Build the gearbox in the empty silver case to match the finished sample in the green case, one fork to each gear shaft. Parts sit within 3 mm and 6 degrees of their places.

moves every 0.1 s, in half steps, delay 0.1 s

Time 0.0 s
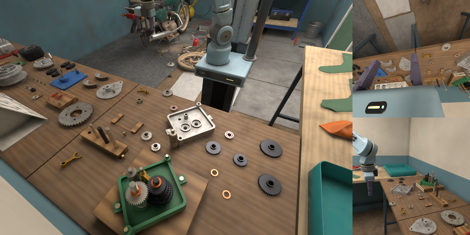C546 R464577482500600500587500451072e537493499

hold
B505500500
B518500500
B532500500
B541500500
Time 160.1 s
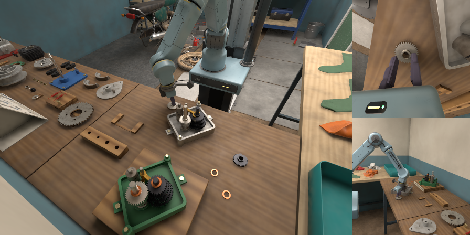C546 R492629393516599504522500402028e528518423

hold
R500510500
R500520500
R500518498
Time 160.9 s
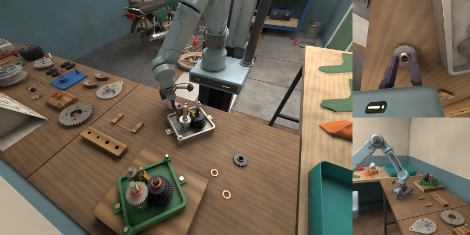C546 R492633393516599504522500402028e527520421

R500500500500500500472
hold
hold
hold
hold
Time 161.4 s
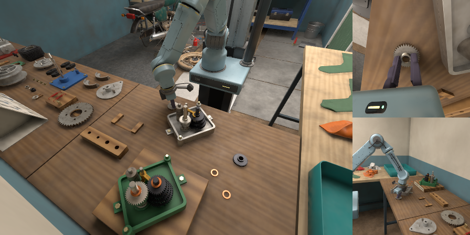C546 R492633393516599504522500402022e527520421

hold
hold
hold
R500474498
R502446496
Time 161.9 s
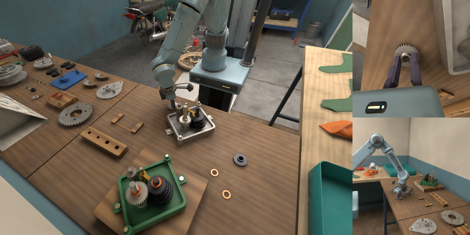C546 R492633393517599504522501402021e527520421

R504422490
R507408480
R513404466500498500500
R517412453
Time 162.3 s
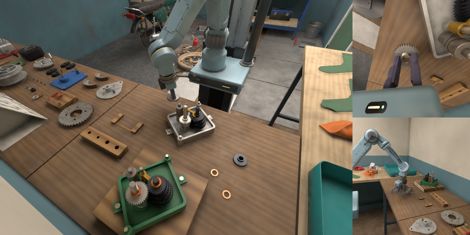C546 R493615390516599504522500402021e532513427

R520422441500498500500
R524432433500496500500
R528442425
R529454417500496498500
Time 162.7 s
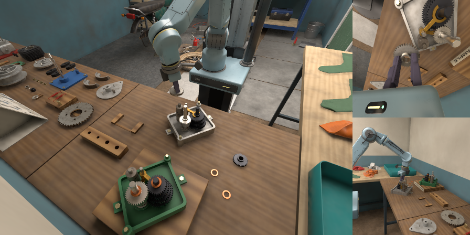C546 R498598376516599504524500403021e537510429

R531470413500496498500
R531486415500496500500
R522512441
R511530470
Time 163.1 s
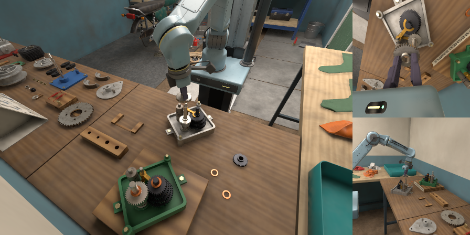C546 R505593358516599505527501404021e539516421

R504524488
R500508496
hold
R500500502
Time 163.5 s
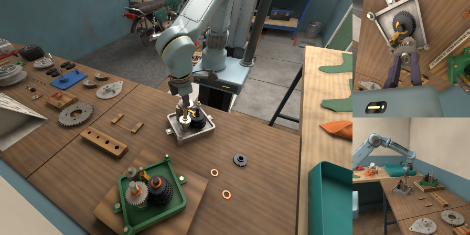C546 R505597355516599505527500404021e539519418

hold
R500502500500498500500
R498504500
R498508500
R500512500
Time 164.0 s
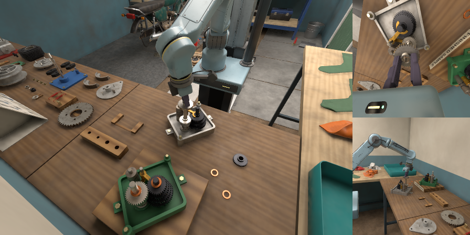C546 R505597355516599505528500404021e539520417

R500512500
R500508500
R500504500
hold
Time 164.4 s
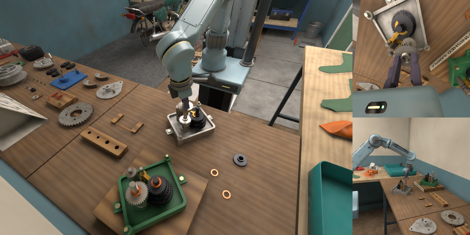C546 R505600355516599505528500404021e539520417

hold
hold
R500520502e506508492
R500540502
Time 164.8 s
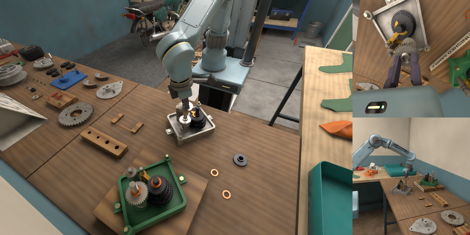C546 R505600355516599505528500404021e539520417

R502550500
R500544500
R500538500
R500524500
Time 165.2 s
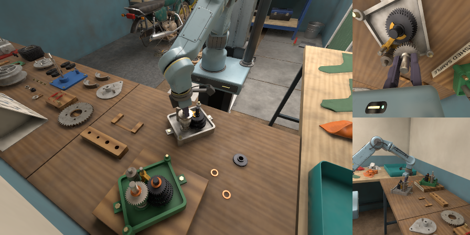C546 R506611355516599505528500404021e539524413

R500512502
hold
hold
R500502498500500500510
R500502498500500500506
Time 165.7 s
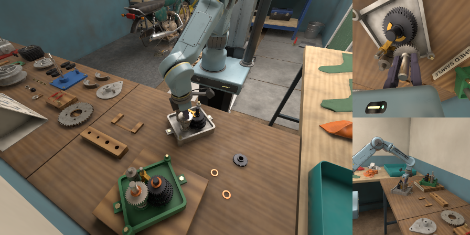C546 R506613355516599505528500404021e539525412

hold
R502500498
hold
hold
